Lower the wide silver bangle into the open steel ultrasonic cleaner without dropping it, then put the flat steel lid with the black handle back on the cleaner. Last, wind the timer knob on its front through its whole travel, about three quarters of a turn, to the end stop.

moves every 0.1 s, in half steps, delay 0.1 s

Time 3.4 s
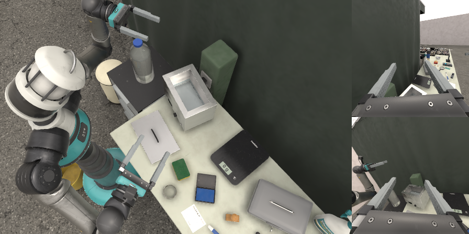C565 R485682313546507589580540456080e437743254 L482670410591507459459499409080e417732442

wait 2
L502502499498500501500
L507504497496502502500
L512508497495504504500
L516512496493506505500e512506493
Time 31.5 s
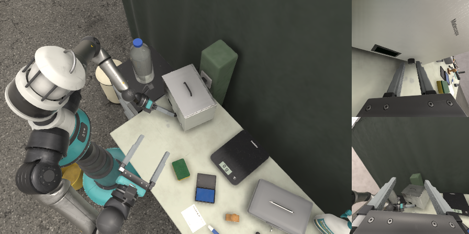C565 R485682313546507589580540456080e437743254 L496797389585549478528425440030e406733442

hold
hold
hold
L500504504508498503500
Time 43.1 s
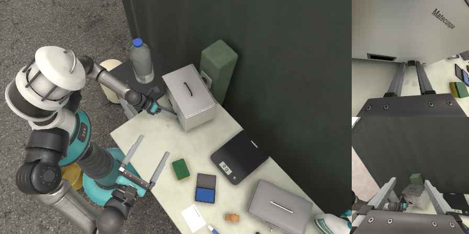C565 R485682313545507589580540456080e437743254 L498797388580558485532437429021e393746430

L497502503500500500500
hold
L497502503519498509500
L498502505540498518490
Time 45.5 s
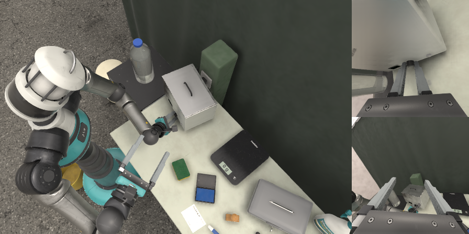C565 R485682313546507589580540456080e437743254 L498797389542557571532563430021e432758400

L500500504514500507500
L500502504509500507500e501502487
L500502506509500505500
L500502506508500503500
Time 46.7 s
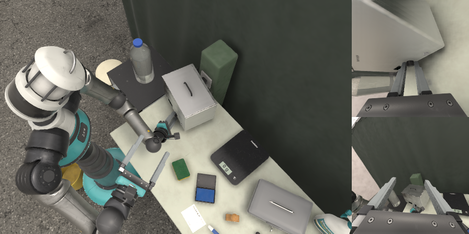C565 R485683313546507589580540456080e437743254 L498797389537544582525580446021e432761391

L500500504509500505500
hold
hold
L500498504503500501510
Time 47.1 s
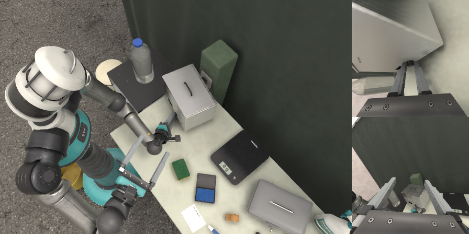C565 R485682313546507589580540456080e437743254 L498797389537541583522583449021e432761389

hold
hold
hold
L498496490
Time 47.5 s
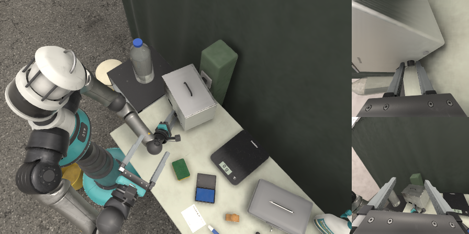C565 R485682313546507589580540456080e437743254 L497797390536541584522584450031e432761389

L490490476e488506477
L479478461500500500529e475512465
L467466451e460516452
L460458452e449516446
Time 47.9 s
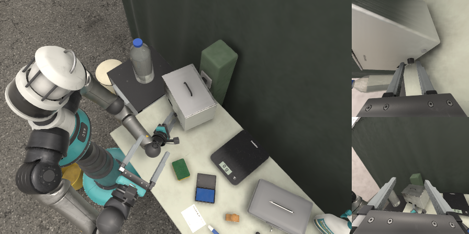C565 R485683313546507589580540456080e437743254 L494793384536541584522584450041e427763382

L456458458e446512449
L463466470e457506459
L477478481e473502472
L489488489e484502483
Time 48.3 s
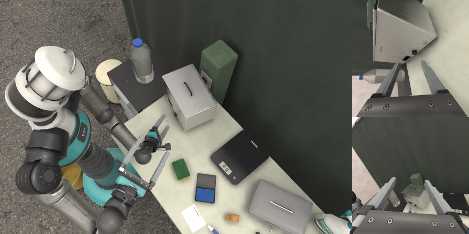C565 R485682313545507589580540456080e437743254 L486785376536541584522584450060e419765375

L495494493e488500488
L498498496e492500490
hold
hold
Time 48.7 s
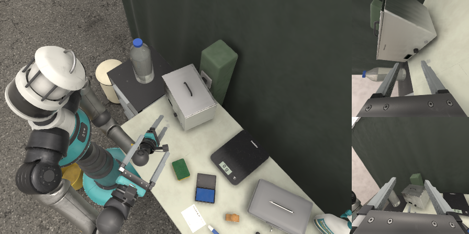C565 R485682313546507589580540456080e437743254 L485784374536541584522584450060e416765371

hold
hold
hold
L500500500
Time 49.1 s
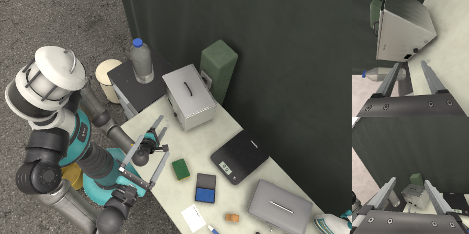C565 R485682313546507589580540456080e437743254 L485784374536541584522584450060e416765371

hold
hold
hold
hold
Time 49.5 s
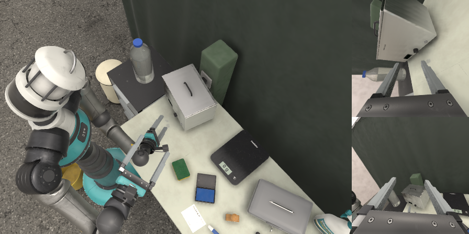C565 R485682313546507589580540456080e437743254 L485784374536540584522584450060e416765371

hold
hold
hold
hold
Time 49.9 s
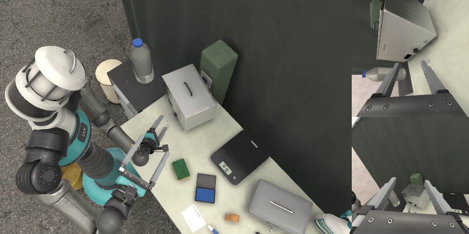C565 R485682313546507589580540456080e437743254 L485784374536540584522584450060e416765371

hold
hold
hold
hold
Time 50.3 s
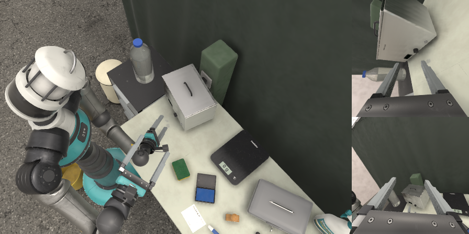C565 R485682313546507589580540456080e437743254 L485784374536540584522584450060e416765371

done
